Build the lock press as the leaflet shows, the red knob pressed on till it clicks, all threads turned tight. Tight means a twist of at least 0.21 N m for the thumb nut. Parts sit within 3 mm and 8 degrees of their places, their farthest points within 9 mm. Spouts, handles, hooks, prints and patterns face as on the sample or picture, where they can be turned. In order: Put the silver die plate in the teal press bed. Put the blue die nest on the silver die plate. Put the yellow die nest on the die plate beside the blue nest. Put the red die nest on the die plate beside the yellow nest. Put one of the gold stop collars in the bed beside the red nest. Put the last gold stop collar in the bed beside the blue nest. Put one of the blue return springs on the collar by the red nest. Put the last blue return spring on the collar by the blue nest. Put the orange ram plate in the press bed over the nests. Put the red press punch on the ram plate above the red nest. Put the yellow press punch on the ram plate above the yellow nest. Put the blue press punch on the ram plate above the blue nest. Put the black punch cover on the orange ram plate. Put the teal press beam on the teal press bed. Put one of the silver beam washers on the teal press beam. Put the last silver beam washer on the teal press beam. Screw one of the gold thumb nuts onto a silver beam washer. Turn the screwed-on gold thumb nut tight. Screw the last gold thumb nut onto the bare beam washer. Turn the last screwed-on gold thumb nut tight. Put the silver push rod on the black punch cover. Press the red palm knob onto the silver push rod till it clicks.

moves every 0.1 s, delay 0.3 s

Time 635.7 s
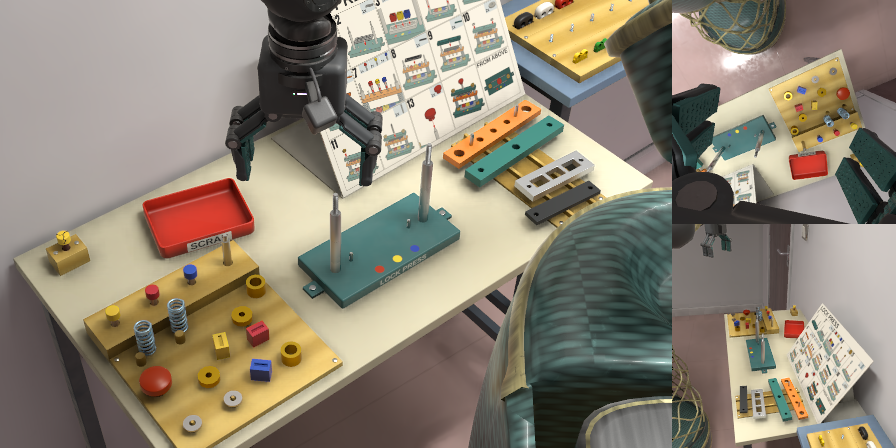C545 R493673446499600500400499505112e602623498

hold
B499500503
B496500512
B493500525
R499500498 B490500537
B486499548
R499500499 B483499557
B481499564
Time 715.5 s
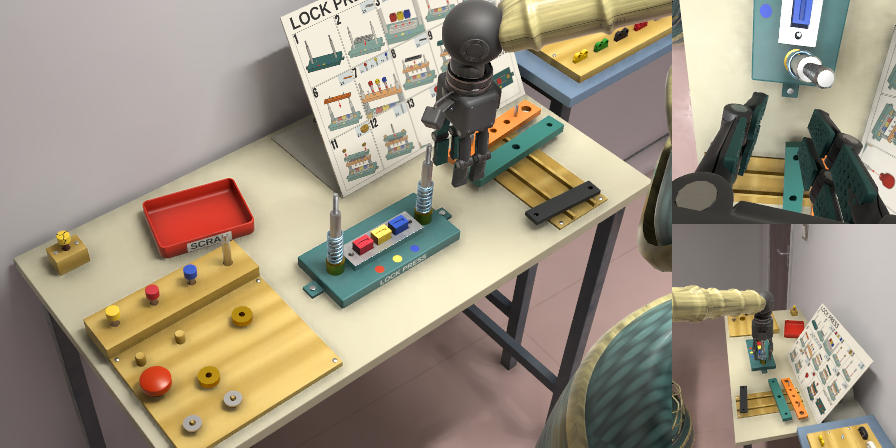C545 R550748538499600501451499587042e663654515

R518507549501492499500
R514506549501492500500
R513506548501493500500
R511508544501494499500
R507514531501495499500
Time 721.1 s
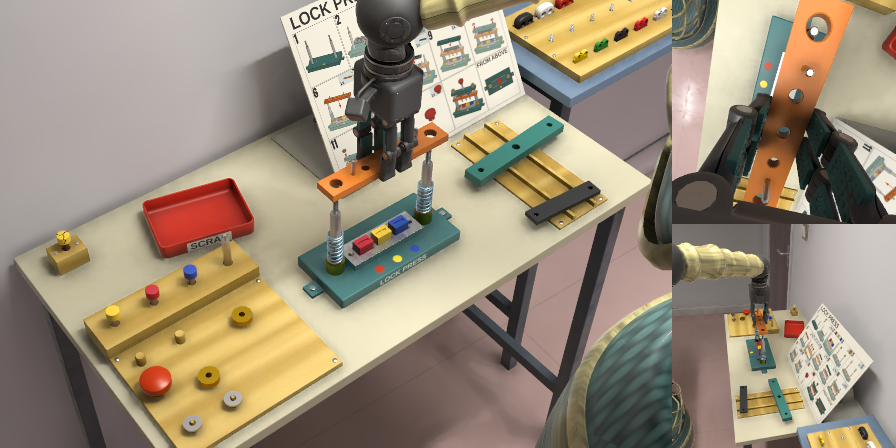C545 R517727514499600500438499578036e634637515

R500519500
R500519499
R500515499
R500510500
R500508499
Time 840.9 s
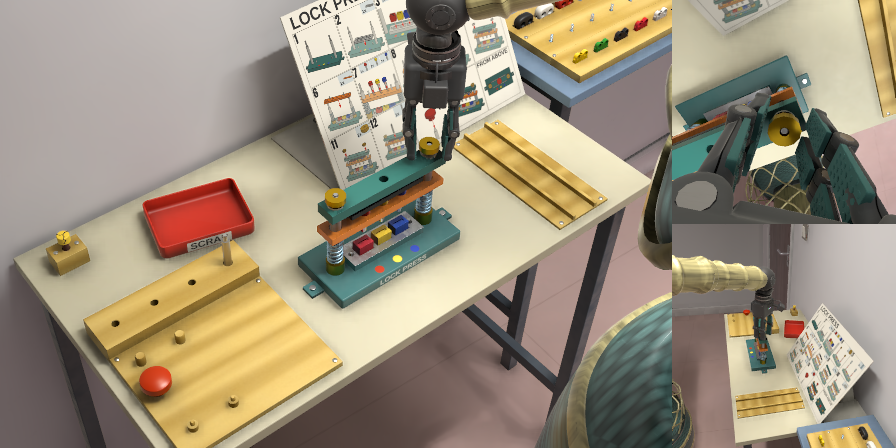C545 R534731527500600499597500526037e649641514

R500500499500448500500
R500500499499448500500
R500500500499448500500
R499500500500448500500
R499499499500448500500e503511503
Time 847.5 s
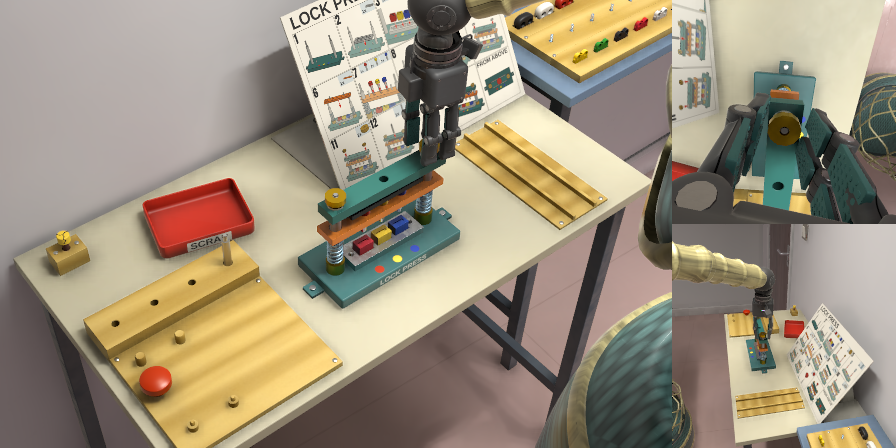C545 R534731527499600500545500411037e645631510

R500500500500465500500
R500500500500456500500
R500501499500451500500
R500500499500448500500
R500500500499448500500e505515506
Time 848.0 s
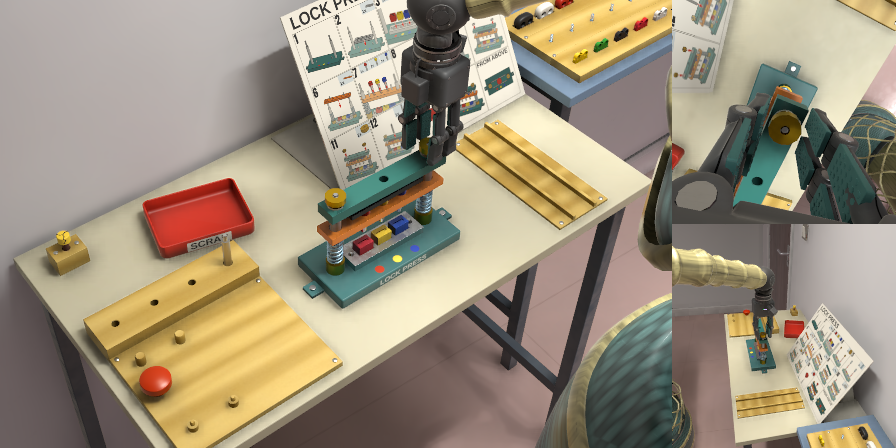C545 R534731527500600500581500442037e647635512

R500500500499448500500
R500500500500448500500
R499499499500449500500
R499499499500448500500e503512504
R500500499500448500500
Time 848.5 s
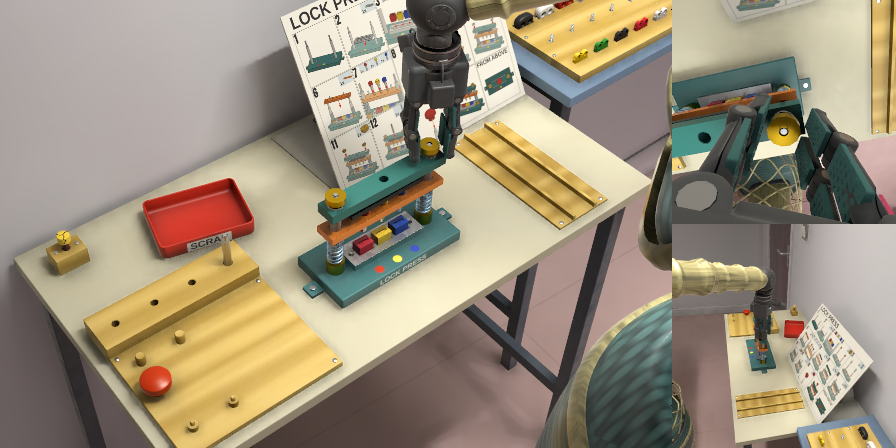C545 R534731527500600500590500544037e649642515

R501501500499448500500
R500500500499448500500
R499500499500448500500
R499499499500449500500e504510503
R500500499500449500500
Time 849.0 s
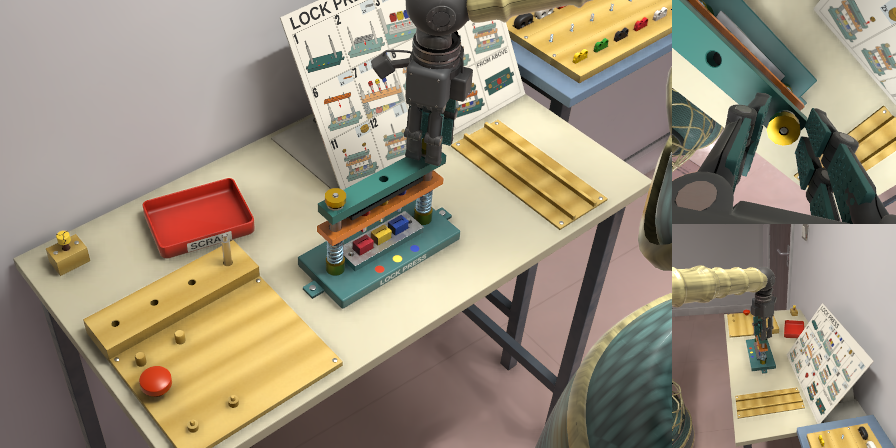C545 R534731527500600500512500599037e650648516

R500500500499448500500
R499500500499448500500
R499499500500449500500
R500500499500448500500
R500500499499448500500e503509502
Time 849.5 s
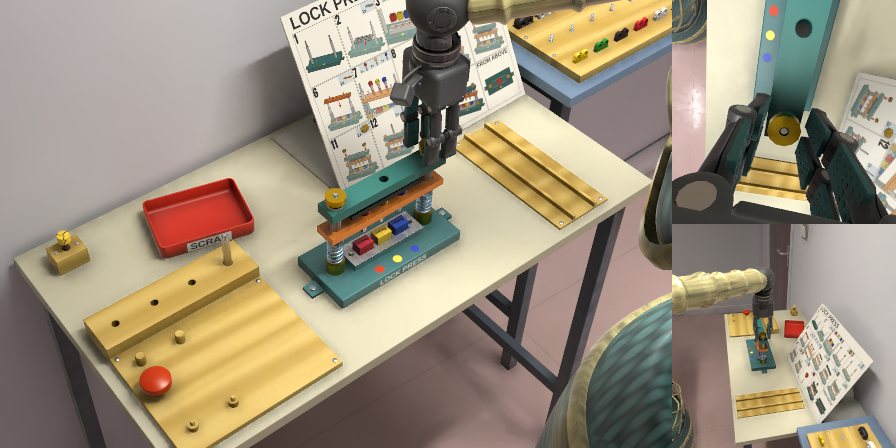C545 R533731527500600500431500573037e652652518

R499500500499448500500
R499500500500448500500
R500499499500448500500
R500500499500448500500e503509502
R500500500500452500500
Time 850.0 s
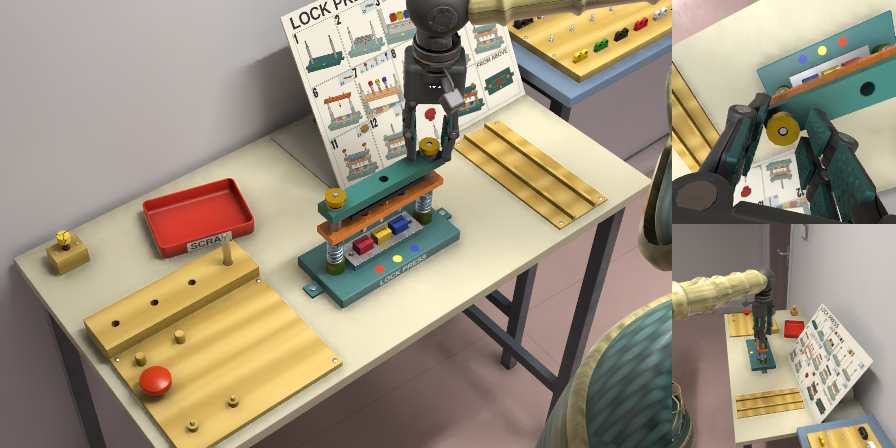C545 R533731527500600501404500473037e653656519

R500500500499460500500
R499499499499473500500
R499499499500488500500
hold
hold
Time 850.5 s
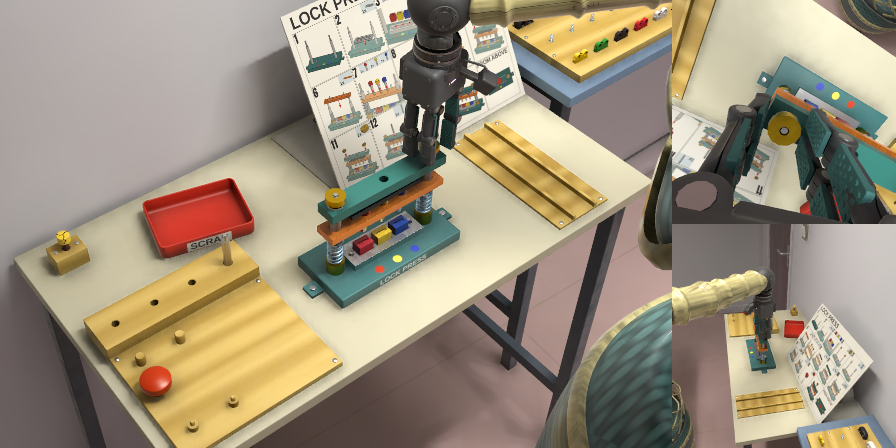C545 R533731527499600500445500417037e653659519

R500500499500500500483
hold
hold
hold
R499500499500508500500
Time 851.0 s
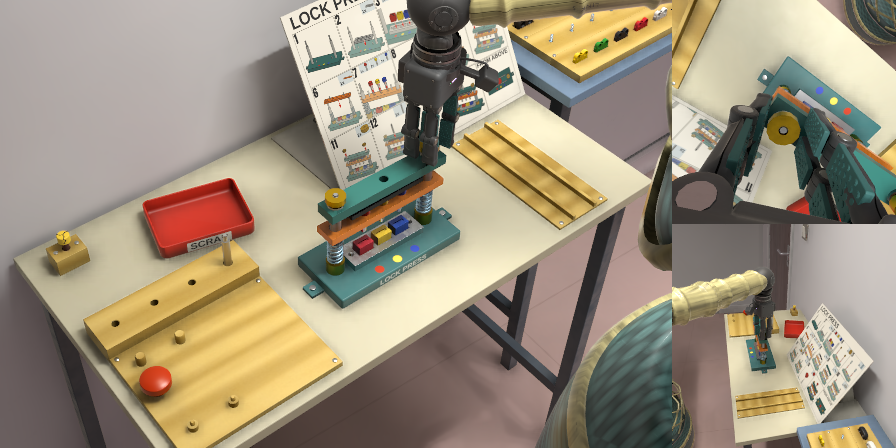C545 R534731527499600500445500416025e653659519

R499500499500521500493
R499500499500534500500
R499500499501545500504e500496499
R499500499501550500500
R499500499500552500500
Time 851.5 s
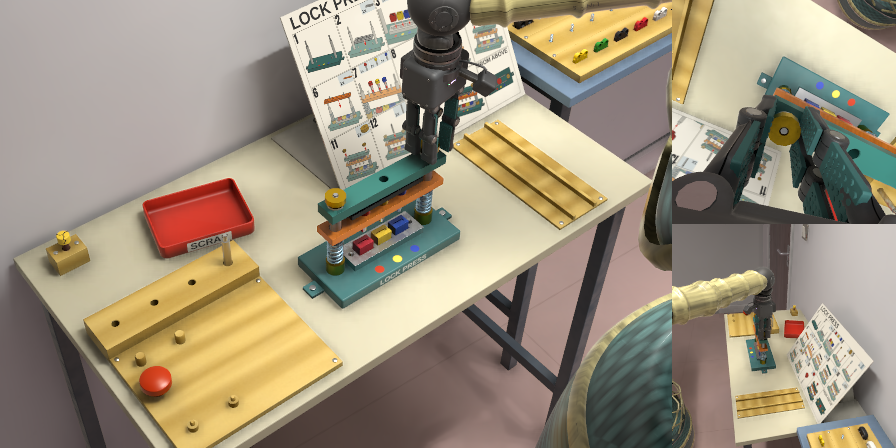C545 R534732527499600500418500443025e653658519

R499500499500552500500
R499500499501552500500e498495499
R499500499501552500500
R499500499500552500500
R499499499500553500500
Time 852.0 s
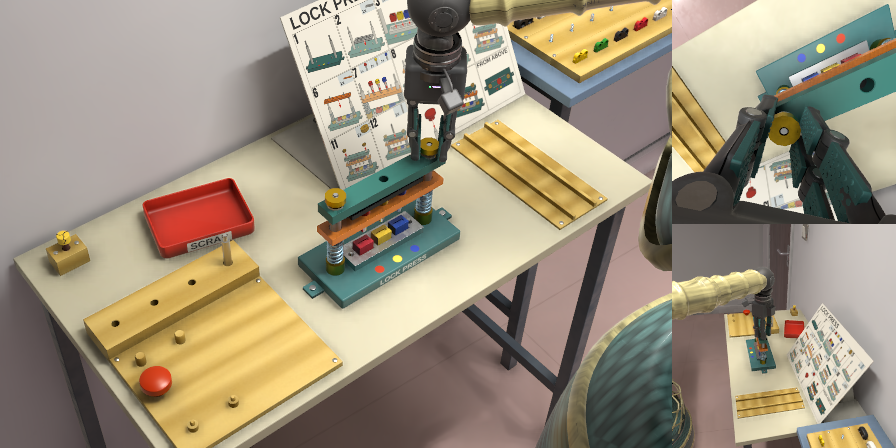C545 R534732527500600501404499527025e653655518

R499499499500553500500
R499499499500552500500
R499499499501552500500e497494499
R499499499501552500500
R499499500501552500500
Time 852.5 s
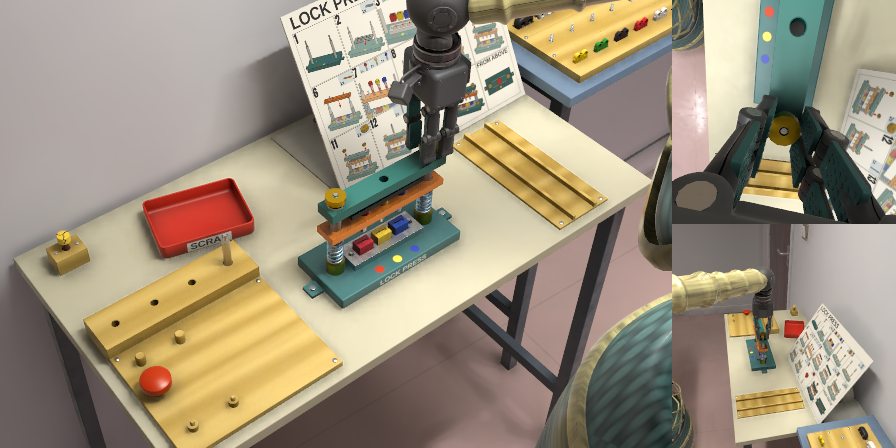C545 R534732527500600500469500595025e651650517

R499499500501552500500
R499499500501551500500
R499499499501552499500
R499499499501552499500e496491497
R499499499501552500500
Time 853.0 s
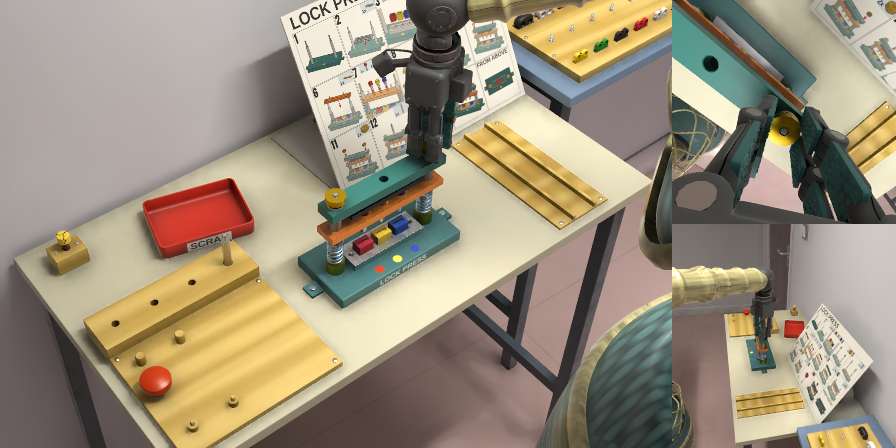C545 R534732527500600500562500579025e650646516

R499499499501552500500
R499499499501552500500
R499499500500552500500
R499499500500552499500
R499499499501551499500e495488496
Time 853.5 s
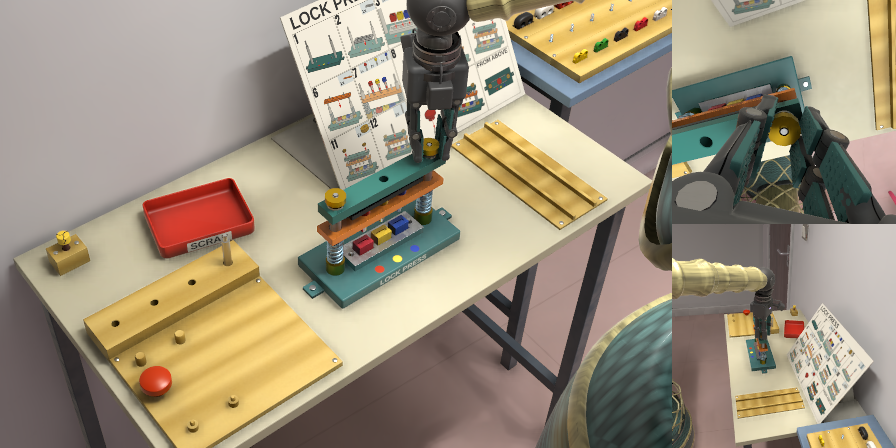C545 R534732527500600499598500481025e648640514

R499499499501547499500
R499499500500541500500
R499499500500528500500
R499499500500512500500
R499499500500503500500
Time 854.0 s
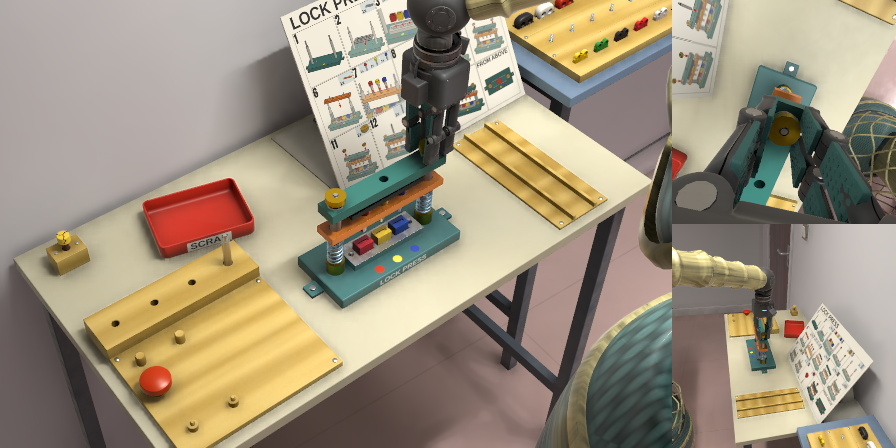C545 R534732527499600499555500416025e646633511

hold
hold
R499499500500500500512
hold
hold
R500499499500499500500
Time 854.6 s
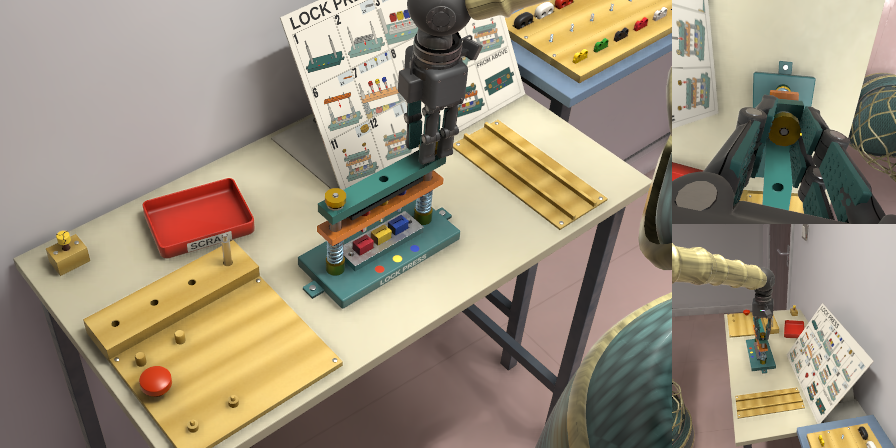C545 R534732527499600499545500410025e646632511

R500499499500492500500
R500500499500479500500
R500500500500465500500
R500500500500455500500
R500500500500450500500
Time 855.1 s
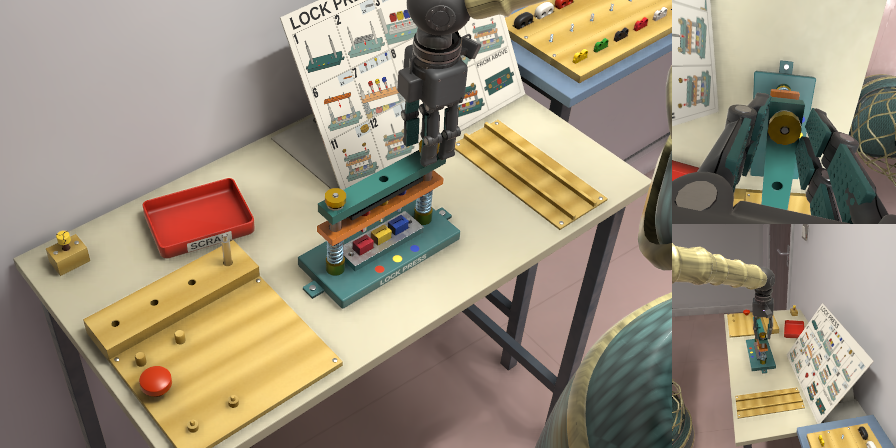C545 R533731527499600499553500415037e646633511

R500500499500448500500e505516506
R499500499500449500500
R500500500499448500500
R500500499499448500500
R499500499500449500500
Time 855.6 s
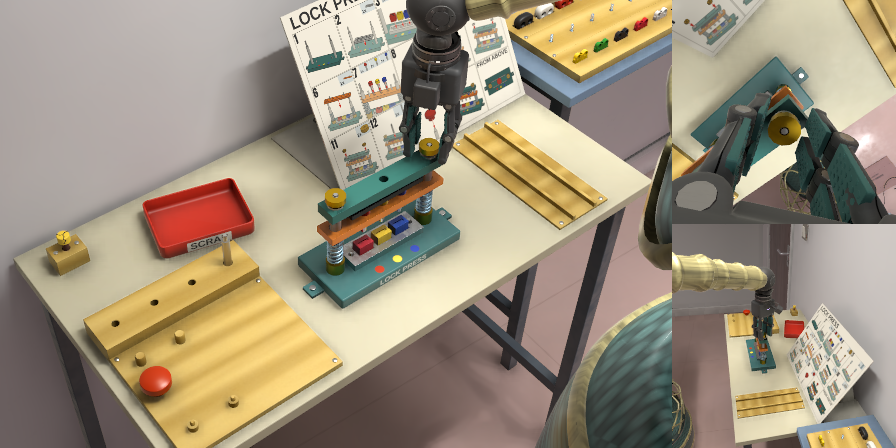C545 R533732527500600500599500487037e648640514

R500500499500448500500
R500499500500449500500e504513504
R500500500499448500500
R500501500499448500500
R499500500500448500500
